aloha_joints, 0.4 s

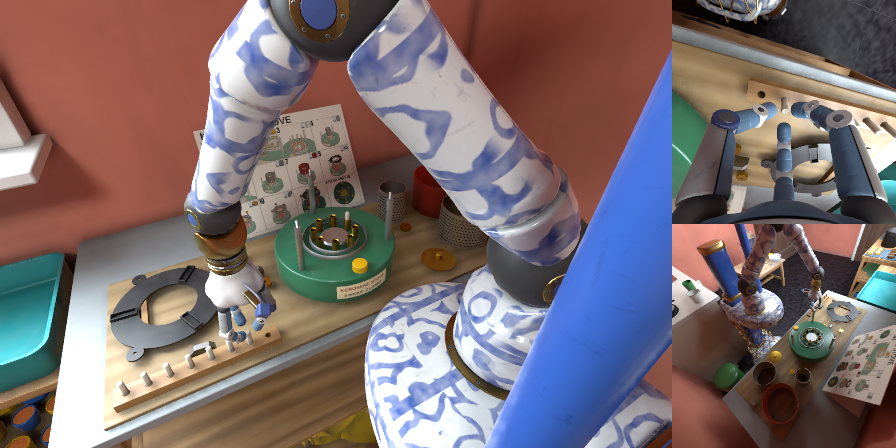R joints -65 35 -22 116 23 33 -47, 340 303 853, 0 0 -100, 27 96 0, 20, tips 0 -18 147, 16 9 146, -16 9 147. Torso joints 539. Base. Camera -107 336 1366, 73 -36 -58, -46 -89 -3
[-1.136, 0.611, -0.378, 2.019, 0.395, 0.584, -0.813, 0.14, 0.000, -0.018, 0.147, 0.016, 0.009, 0.146, -0.016, 0.009, 0.147, 0.539, 0.000, 0.000, 0.000]

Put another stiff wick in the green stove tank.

[-1.119, 0.646, -0.351, 2.024, 0.414, 0.543, -0.825, 0.05, 0.000, -0.010, 0.147, 0.010, 0.006, 0.147, -0.010, 0.005, 0.147, 0.539, 0.000, 0.000, 0.000]
